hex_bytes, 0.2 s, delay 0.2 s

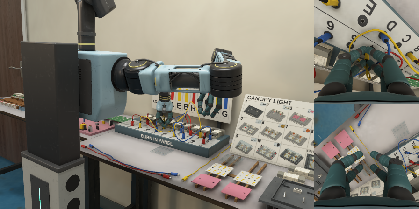R 206 270 1103, -20 98 -7, -34 0 94, 15, tips 19 -16 131, 19 16 131, -19 17 131, -19 -16 131. L 52 423 1455, 2 98 20, -100 1 6, 0, tips 19 3 131, 19 -6 133, -19 -8 132, -19 8 132. Base. Camera 504, 1 22 98, 100 -3 0

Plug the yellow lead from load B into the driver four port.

800800800800800800DCB800800800800800800800800800800800800800800800800800800DA580087681180078E82180077882980088981F800800800
